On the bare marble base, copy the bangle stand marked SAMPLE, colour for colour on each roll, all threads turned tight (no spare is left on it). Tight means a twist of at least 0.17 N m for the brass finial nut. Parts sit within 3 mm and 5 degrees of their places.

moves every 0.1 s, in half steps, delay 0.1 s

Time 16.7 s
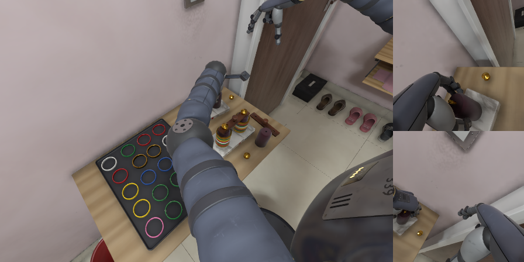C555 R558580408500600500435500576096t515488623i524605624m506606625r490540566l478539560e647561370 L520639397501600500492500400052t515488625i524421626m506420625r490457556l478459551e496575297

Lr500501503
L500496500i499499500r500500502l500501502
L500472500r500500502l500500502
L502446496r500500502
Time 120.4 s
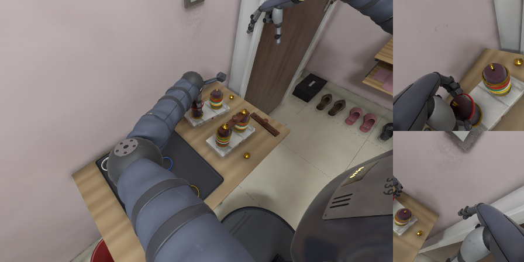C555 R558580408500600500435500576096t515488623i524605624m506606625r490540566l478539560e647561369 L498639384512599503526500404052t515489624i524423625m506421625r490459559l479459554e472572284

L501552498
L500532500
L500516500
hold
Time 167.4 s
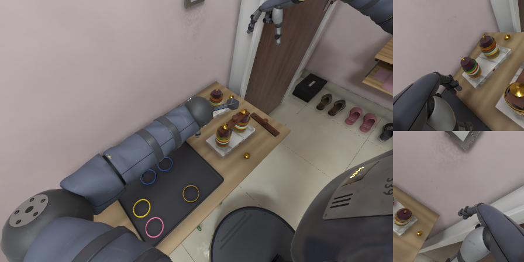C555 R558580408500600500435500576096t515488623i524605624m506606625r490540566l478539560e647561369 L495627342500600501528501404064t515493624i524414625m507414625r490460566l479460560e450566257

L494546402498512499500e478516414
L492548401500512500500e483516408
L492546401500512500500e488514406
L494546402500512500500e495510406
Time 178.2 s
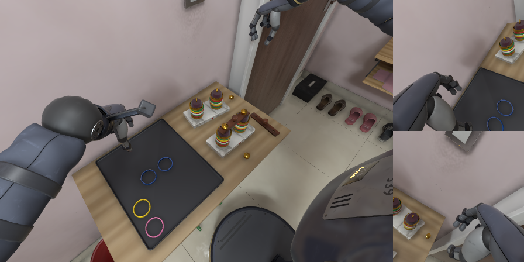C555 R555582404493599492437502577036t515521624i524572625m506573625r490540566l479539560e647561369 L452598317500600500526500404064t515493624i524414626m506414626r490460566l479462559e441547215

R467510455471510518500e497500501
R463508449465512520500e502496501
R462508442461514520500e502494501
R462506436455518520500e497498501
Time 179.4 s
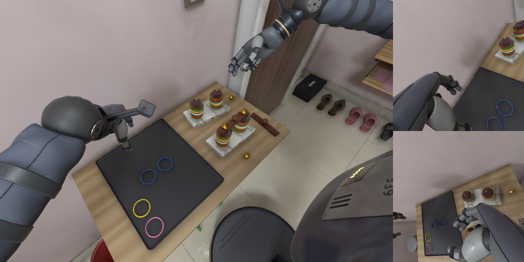C555 R529580360441532426464572560036t515521624i524572625m506573625r490540566l479539560e646560370 L452598317500600500526500404064t515493624i524414626m506414626r490460566l479462559e441548215

R479484447405538488500e500496500
R481486453401538482500e502496501
R482490460399540476500e500500500
R486496468395540470500e500498500
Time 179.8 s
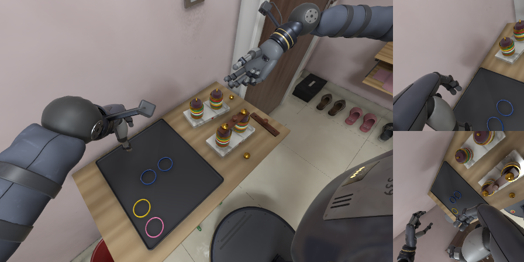C555 R523575349421488440482598505036t515521624i524572625m506573625r490540566l479539560e646559370 L452598317500600500526500404064t515493624i524414626m506414626r490460566l479462559e441547215

R488502473393538465500e502498501
R492508479393538460500e500498500
R493518480390536457500e502498501
R497526481389536454500e500500500
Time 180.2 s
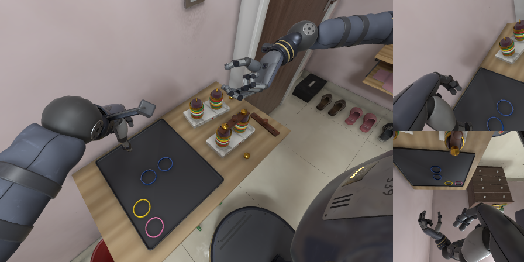C555 R520575344404480483496575433036t515521624i524572625m506573625r490540566l479539560e646559370 L452598317500600500526500404064t515493624i524414626m506414626r490460566l479462559e441547215

R502530481391536451500e500496500
R505536483391536449500
R509542480392534447500
R512544477392534447500
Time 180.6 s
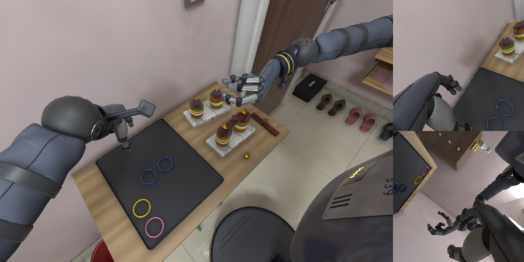C555 R520583342403517514486503401036t515521624i524572625m506573625r490540566l479539560e646558370 L452598317500600500526500404064t515493624i524414626m506414626r490460566l479462559e441547215

R517544475395536446500
R520548474397536445500
R523546473401536447500
R523546471404538446500
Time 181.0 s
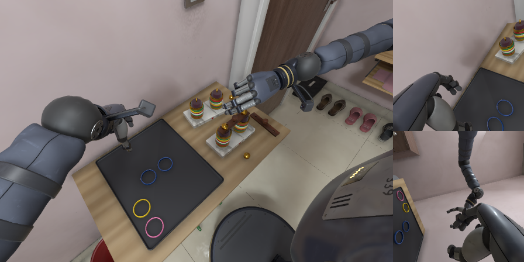C555 R524595336424564504450445434036t515521624i524572625m506573625r490540566l479539560e647558370 L452598317500600500526500404064t515493624i524414626m506414626r490460566l479462559e441547215

R526544470410538446500
R528542471414538448500
R530538471419538450500e501498498
R532538470425538451500e500494500
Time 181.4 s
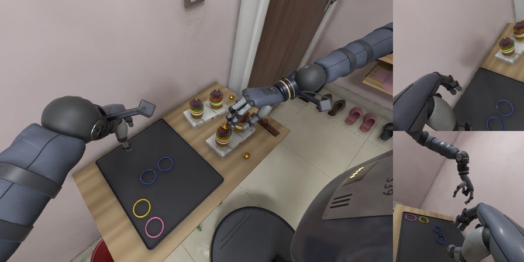C555 R531605328451581469415447496036t515521624i524572625m506573625r490540566l479539560e647558370 L452598317500600500526500404064t515493624i524414626m506414626r490460566l479462559e441547215

R532534472431538453500e501498498
R529532473437536453500e502498501
R529530473443534456500e499496502
R528526475448532458500e499496502
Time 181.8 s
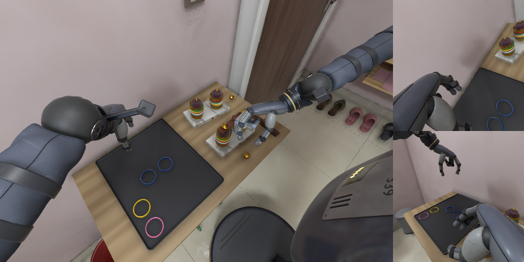C555 R538613321466571439409490540036t515521624i524572625m506573625r490540566l479539560e647557370 L452598317500600500526500404064t515493624i524414626m506414626r490460566l479462559e441547215

R527524477455530463500e502498501
R527522479460526466500e502498501
R525518482466522468500e499494502
R522516483472520473500e497496501
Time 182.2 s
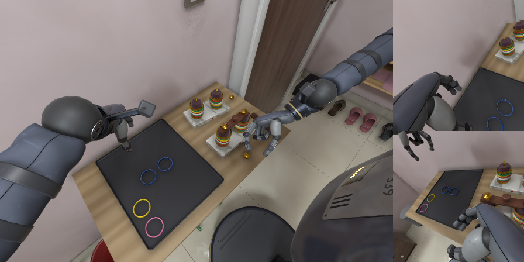C555 R544618315468555423424533555036t515521624i524572625m506573625r490540566l479539560e648557370 L452598317500600500526500404064t515493624i524414626m506414626r490460566l479462559e441547215

R519514486477518477500
R516510487482514481500
R512506492487510486500
R507504494491506490500
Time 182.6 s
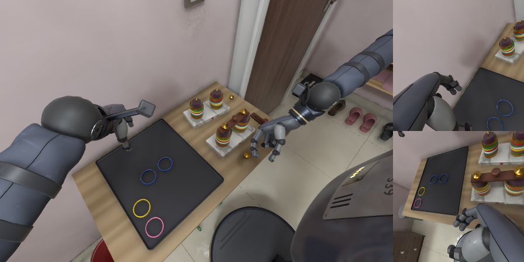C555 R549621312466547418440556557036t515521624i524572625m506573625r490540566l479539560e648557369 L452598317500600500526500404064t515493624i524414626m506414626r490460566l479462559e441547215

R503504497
hold
R500500500500500500500
hold
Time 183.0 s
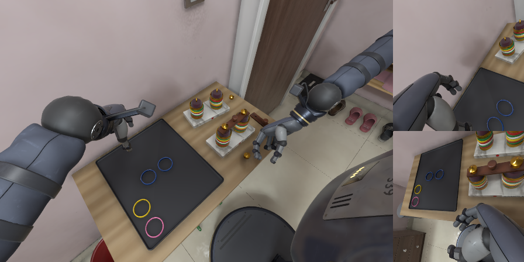C555 R550621311466545417444561556036t515521624i524572625m506573625r490540566l479539560e648557369 L452598317500600500526500404064t515493624i524414626m506414626r490460566l479462559e441547215

hold
R501500507503494503500
R504502515508486508500
R508504521511478509500
R510506526512472512500
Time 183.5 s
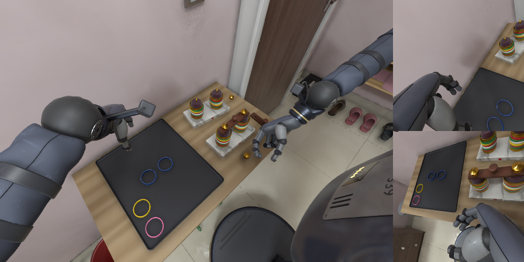C555 R551622313470547417438557554036t515521624i524572625m506573625r490540566l479539560e649555369 L452598317500600500526500404064t515493624i524414626m506414626r490460566l479462559e441547215

R510506528513470514500e507484499
R510506528515468515500e514502493
R510504528515468515500e517512490
R512504527513470514500
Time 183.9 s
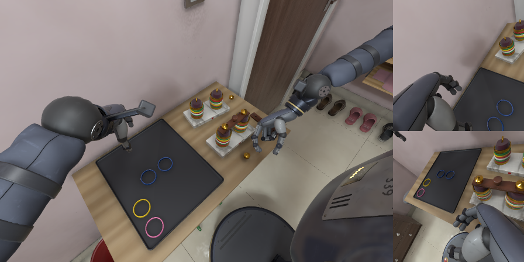C555 R553623319484553417421544543036t515521624i524572625m506573625r490540566l479539560e650553369 L452598317500600500526500404064t515493624i524414626m506414626r490460566l479462559e441548215

R512506527513470514500
R510506526515468515500
R510504526515468515500
R510504526513470514500
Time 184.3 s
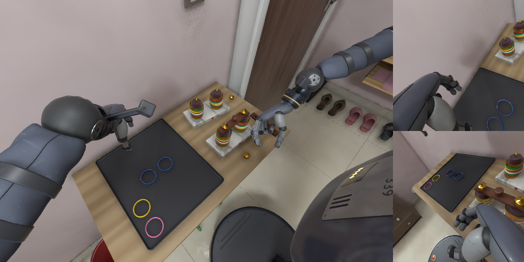C555 R556624325495560420410533530036t515521624i524572625m506573625r490540566l479539560e652554368 L452598317500600500526500404064t515493624i524414626m506414626r490460566l479462559e441548215

R512504527513470514500
R512504527515468515500
R512506527515468515500
R510506526513470514500
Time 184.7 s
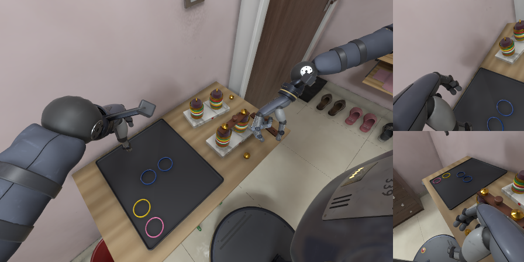C555 R559626332507569428402518508036t515521624i524572625m506573625r490540566l479539560e652555367 L452598317500600500526500404064t515493624i524414626m506414626r490460566l479462559e441548215

R511506524513470514500
R511504524515470515500
R513504525515470515500
R513506525514470513500
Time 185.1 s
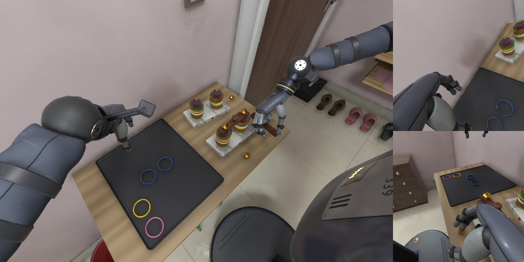C555 R562627338514578439401507487036t515521624i524572625m506573625r490540566l479539560e651556368 L452598317500600500526500404064t515493624i524414626m506414626r490460566l479462559e441548215

R513506525514470513500
R512506527513470514500e489496506
R512506527513470514500
R513506525516470513500
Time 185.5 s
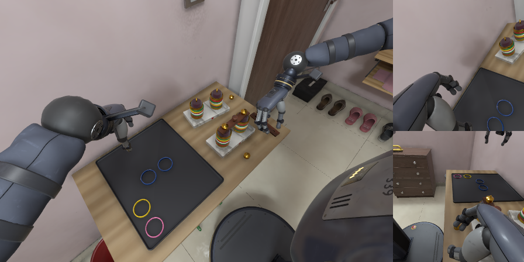C555 R565629344518585451406499465036t515521624i524572625m506573625r490540566l479539560e649556369 L452598317500600500526500404064t515493624i524414626m506414626r490460566l479462559e441548215

R513508525516470513500
R510508526513470514500
R510510526513470514500
R512512527513470514500
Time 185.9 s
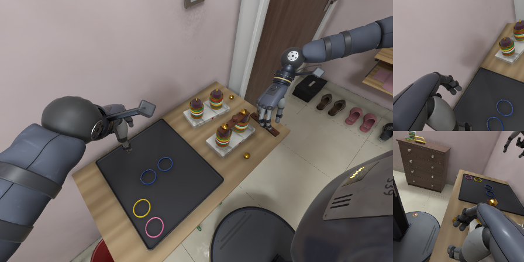C555 R568631351518592465417495444036t515521624i524572625m506573625r490540566l479539560e648557370 L452598317500600500526500404064t515493624i524414626m506414626r490460566l479462559e441547215

R512514529514470513500
R511518531514470513500
R511520531513470514500
R510522533515470515500
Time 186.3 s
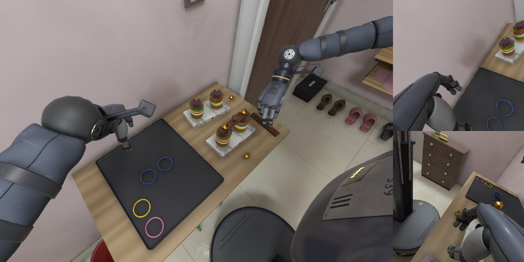C555 R570635358514597479433494426036t515521624i524572625m506573625r490540566l479539560e646558370 L452598317500600500526500404064t515493624i524414626m506414626r490460566l479462559e441547215

R508524532516470513500
R508526532514470513500
R510526533513470514500e487504505
R508524532513472514500e489502504
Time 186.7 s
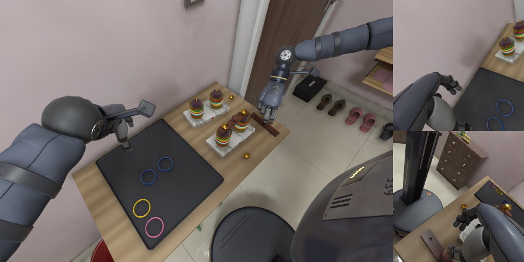C555 R572640365507599492453496412036t515521624i524572625m506573625r490540566l479539560e644559371 L452598317500600500526500404064t515493624i524414626m506414626r490460566l479462559e441547215

R505520524510478511500e492502503
R504514515508484506500
R503506508
hold
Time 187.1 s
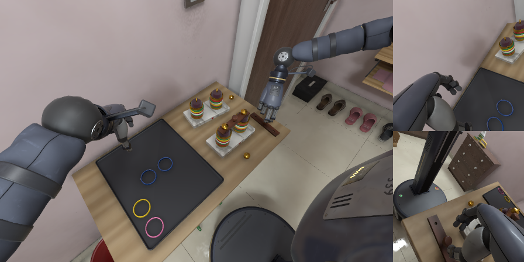C555 R573644370500600500467500406036t515521624i524572625m506573625r490540566l479539560e642560372 L452598317500600500526500404064t515493624i524414626m506414626r490460566l479462559e441547215

R500500500500500500500
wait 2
Re506510496
Re510524491
Re511530490
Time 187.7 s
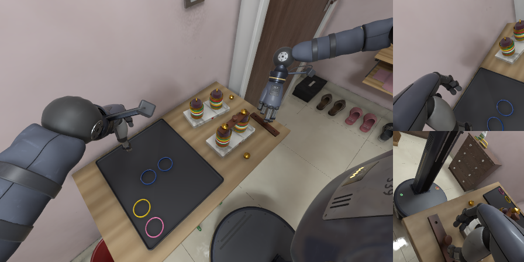C555 R573644370500600500467500406036t515521624i524572625m506573625r490540566l479539560e643561372 L452598317500600500526500404064t515493624i524414626m506414626r490460566l479462559e441547215

Re509530489
Re509528489
Re507530488
Re507530488
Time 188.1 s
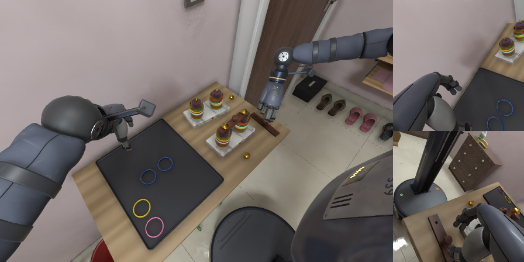C555 R573644371500600500467500406036t515521624i524572625m506573625r490540566l479539560e645567369 L452598317500600500526500404064t515493624i524414626m506414626r490460566l479462559e441547215

Re506532487
Re504538485
Re504536485
Re503534484
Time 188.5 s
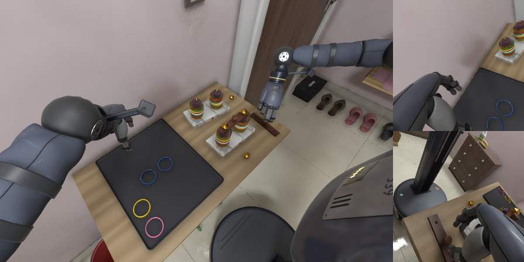C555 R573644370500600500467500406036t515521624i524572625m506573625r490540566l479539560e646574366 L452598317500600500526500404064t515493624i524414626m506414626r490460566l479462559e441547215

Re501536483
Re499540482
Re498542480
Re494544478
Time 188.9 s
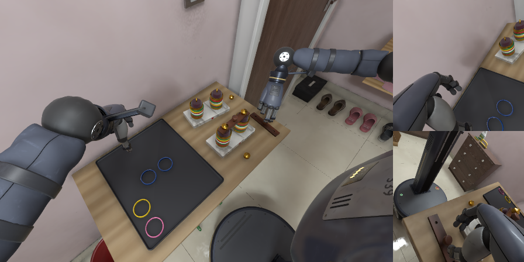C555 R573644370500600500467500406036t515521624i524572625m506573625r490540566l479539560e646583362 L452598317500600500526500404064t515493624i524414626m506414626r490460566l479462559e441548215

Re491546476
Re493536482
hold
hold
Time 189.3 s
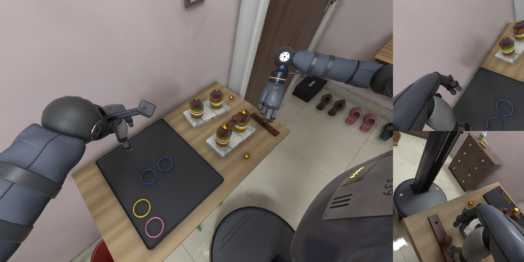C555 R573644370500600500467500406036t515521624i524572625m506573625r490540566l479539560e645591358 L452598317500600500526500404064t515493624i524414626m506414626r490460566l479462559e441548215

R499512502
R499524502
R498530499
R500532500
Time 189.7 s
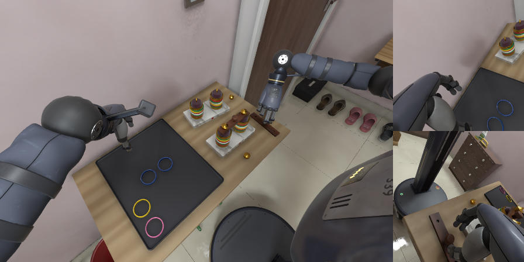C555 R573647371500600500467500406036t515521624i524572625m506573625r490540566l479539560e644593357 L452598317500600500526500404064t515493624i524414626m506414626r490460566l479462559e441548215

R500528500
R500520500
R500510500
hold
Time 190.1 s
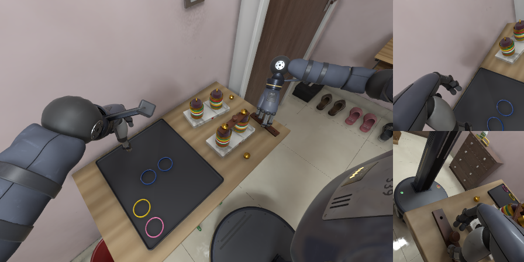C555 R573653371500600500467500406036t515521624i524572625m506573625r490540566l479539560e643595356 L452598317500600500526500404064t515493624i524414626m506414626r490460566l479462559e441548215

hold
Rt500505500i500496500m500496500
Ri500495500m500495500
Rt500505500i500495500m500495500
Rt500504500i500495500m500495500
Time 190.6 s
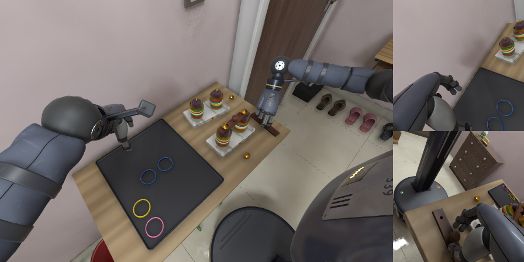C555 R573653371500600500467500406028t515525624i524568625m506569625r490540566l479539560e643595356 L452598317500600500526500404064t515493624i524414626m506414626r490460566l479462559e441548215

Rt500504500i500495500m500495500
Rt500504500i500495500m500495500
Rt500504500i500495500m500495500
Rt500504500i500495500m500495500
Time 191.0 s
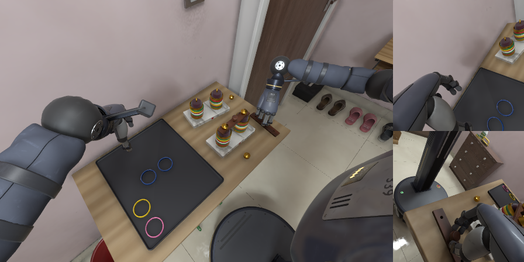C555 R573653371500600500467500406018t515530624i524563625m506563625r490540566l479539560e643595356 L452598317500600500526500404064t515493624i524414626m506414626r490460566l479462559e441548215

Rt500499500i500499500m500495500
Rt500504499i499497499m500498499
Rt501513496i498494498m500496497r500500498l500500498
Rt502519494i498492497m500494496r500500497l501500497
R500498500t502515496i499494498m500495498
